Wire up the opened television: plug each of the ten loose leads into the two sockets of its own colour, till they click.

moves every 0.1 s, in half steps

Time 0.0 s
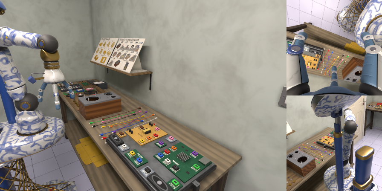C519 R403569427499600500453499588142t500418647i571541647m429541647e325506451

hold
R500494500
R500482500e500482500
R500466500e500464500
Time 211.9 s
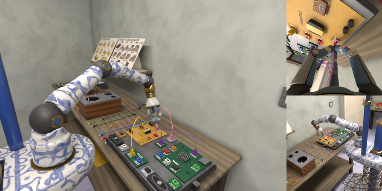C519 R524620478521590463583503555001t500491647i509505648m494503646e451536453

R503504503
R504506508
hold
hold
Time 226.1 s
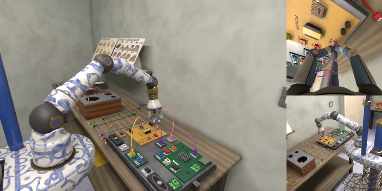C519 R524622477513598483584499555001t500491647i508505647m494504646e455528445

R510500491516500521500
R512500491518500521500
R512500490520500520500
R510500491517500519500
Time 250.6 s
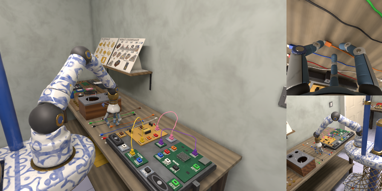C519 R453640503499600499585501553041t500461646i520512648m480512648e427520451

R502520501i494497500m505497501
R498514499i493496499m506496500
R498508499i492495498m507496498
Ri492495498m508495498
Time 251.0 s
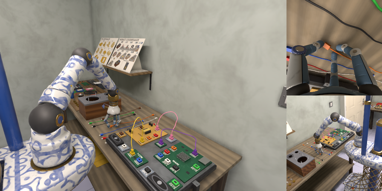C519 R453643503499600499585501553028t500460646i511507647m487507648e427522452

Ri493496497m508496497
R500502500i495497498m508496497
Rt500501500m505497498
Rm502499499
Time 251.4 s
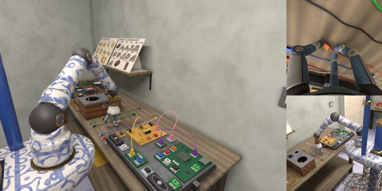C519 R453643503499600499585501553020t500460646i507503646m494504646e427522452

R500500500497500503500t500502501
R501496498491498514500t500503501
R499492496485498524500t500503500
R496486492483498530500
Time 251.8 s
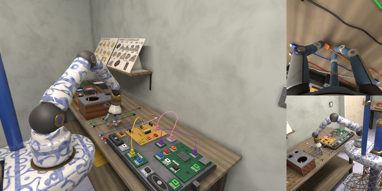C519 R452642502486599491583517553018t500463647i507503646m493504646e432525453

R491484488480498531500t500499500
R490484486480500533500t500498500e535536510
R487488483480500533500
R486490480480498531500t500498500
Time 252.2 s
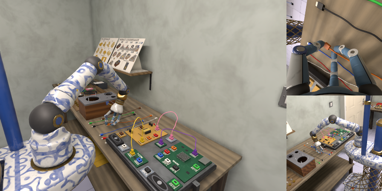C519 R449638498463590476575544549019t500461647i507503646m493504646e440532455

R486492480480498531500
R485494482480498531500
R487494483480498533500
R486496484480500531500
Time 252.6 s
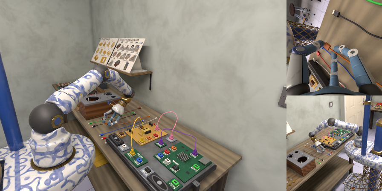C519 R445636494447577464563564543020t500460647i507503646m493504646e447543457

R488500485480500531500
R490500488481498529500
R493500491482498527500
R495502492483500524500
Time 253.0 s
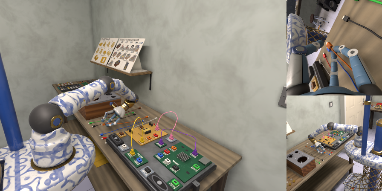C519 R443636492432557454547582533020t500460647i507503646m493504646e453558459

R496502492487500519500
R498502495494500511500
hold
hold
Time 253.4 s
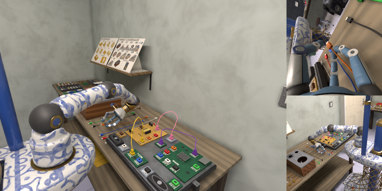C519 R442636490428548451540588528020t500460647i507503646m493504646e455565459

hold
Rt500508502
Rt500505503
Rt500506503
Rt500507502
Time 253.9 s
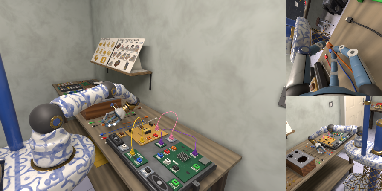C519 R442636490428548451540587528016t500466650i507503646m493504646e455565459

Rt500509501
Rt500511500
Rt500513498
Rt500514497
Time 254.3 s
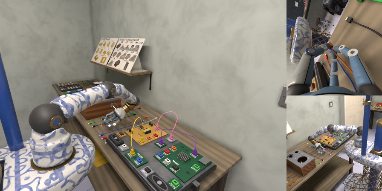C519 R442636490428548451540587528007t500480650i507503646m493504646e454565459

Rt500514497
hold
hold
hold
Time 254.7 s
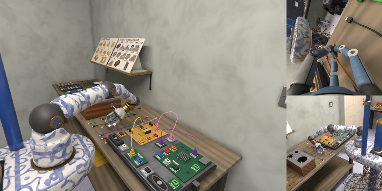C519 R442636490428548451540587528001t500489648i507504646m493504646e454565459

Rt500503498
R500496500501500496500
R499480502511500483500
R497460501522500468500
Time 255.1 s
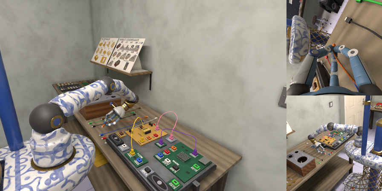C519 R442633491432557454547582532001t500489648i506504646m494504646e453558459

R497442497528500459500m503497500
R497430497528500457500
R500418500529498455500m504495499
R502408501528498457500m502498499
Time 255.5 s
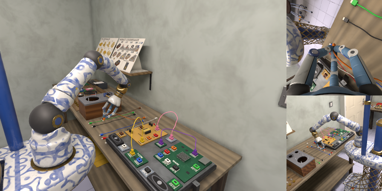C519 R443618491456585470569553548001t500489648i507503646m495503646e441525450

R504398501528500457500m501499499
R507390505528500457500m500500499
R507382505526500458500
R509378505525500460500
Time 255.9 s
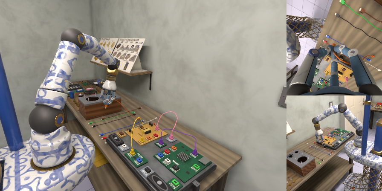C519 R445594493485598490581518556001t500489648i507503646m494504646e427502432

R509376505520500467500
R511378506515500476500
R512380509507498486500
R514380509
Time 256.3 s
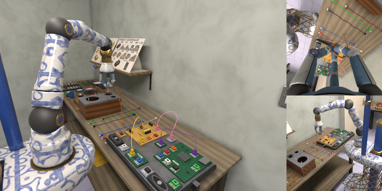C519 R448567494501600501582499557001t500489648i507504646m494504646e421493418

R514380509498498499500
R515380505
R522382499499498502500
R531388490
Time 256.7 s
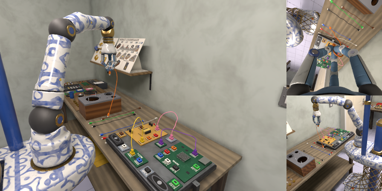C519 R452540495500600501581499558001t500489648i507504646m494504646e423494419

R550402473497498501500
R569418457
R583444441497496501500
R592468429
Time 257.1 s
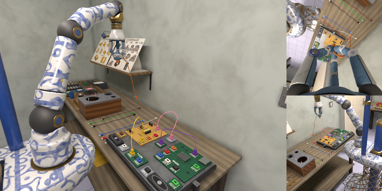C519 R468524485500600500580500560001t500489648i507504646m494504646e430496421

R594486423
R594496423500498500500
R593502421e519496477
R590512422499498497500
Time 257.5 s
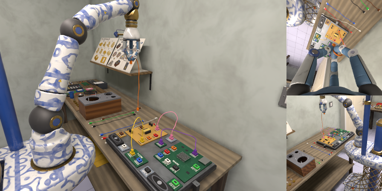C519 R488524468499600501579500561001t500489648i507504646m494504646e436494415

R579540435
R566572447498498499500
R541598468
R520614486
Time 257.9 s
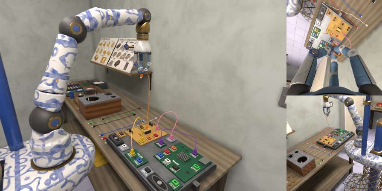C519 R501541458499600500579501562001t500489648i507504646m494504646e437493410

R514618490
R519616488501498498500
R530614481
R537612475
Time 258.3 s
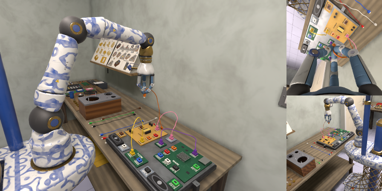C519 R506567454500600500578500562001t500489648i507504646m494504646e438493410

R534612476
R529612479
R522606487
R513600492
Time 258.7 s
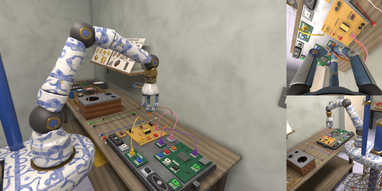C519 R512591450500600500578500562001t500489648i507504646m494504646e445497414

R508590496
R503578497
R503566499
R501556498
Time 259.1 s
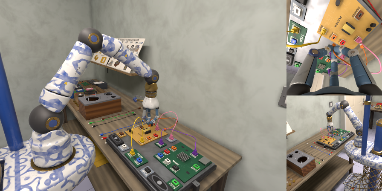C519 R513608450500600500578500562001t500489648i507504646m494504646e450502419

R500544500
R500532500
R500516500
R500504500
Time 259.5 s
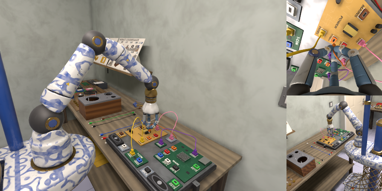C519 R513614450500600500578500562001t500489648i507504646m494504646e453504421

hold
Rm502498499
Rm503497498
Rm504496498
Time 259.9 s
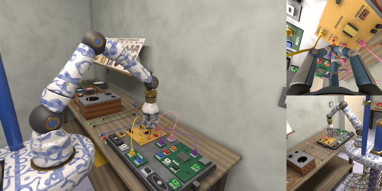C519 R513614450500600500578500562001t500489648i507503646m494504646e453504421

Rm505496497
Rm505495497
Rm505495496
hold
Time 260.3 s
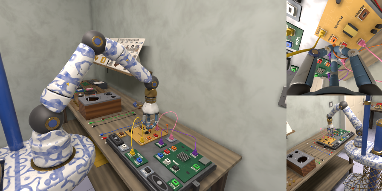C519 R513614450500600500578500562000t500490648i507503646m494503646e453504421

Ri498500499m506495495
Ri496499499
hold
Ri496499499
